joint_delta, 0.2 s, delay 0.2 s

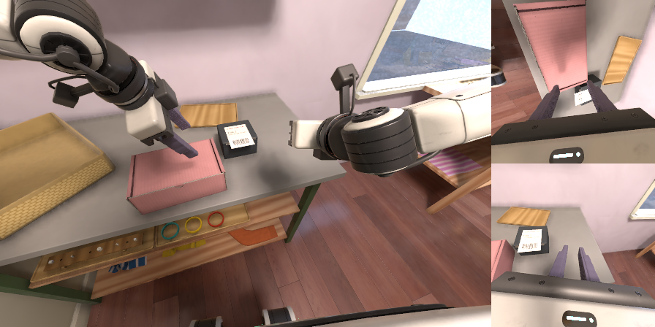R joints 133 42 -132 140 -136 73 115, 502 -194 166, 83 -7 -55, -10 -100 -2, 27. L joints 133 36 -120 114 -80 55 -5, 493 93 170, 41 -21 -88, 90 23 37, 70. Torso joints 288. Base. Camera 149 -9 437, 68 -8 -73, -11 -99 0

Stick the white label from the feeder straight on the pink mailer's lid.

R471787588470529455178500 L516170470442282558832500
